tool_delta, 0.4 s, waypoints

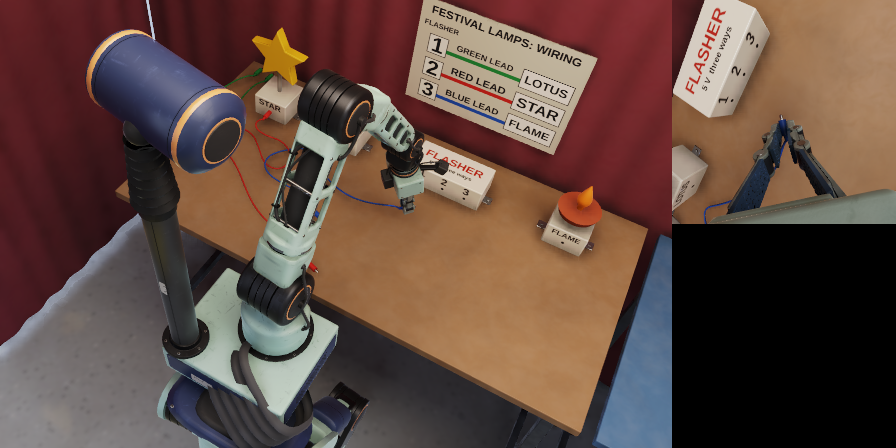R 252 1202 1031, 19 96 22, 26 17 -95, 11. Base. Camera 1273, 5 78 62, 100 -7 0

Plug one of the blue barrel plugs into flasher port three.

R566534516506500451489 B500500500
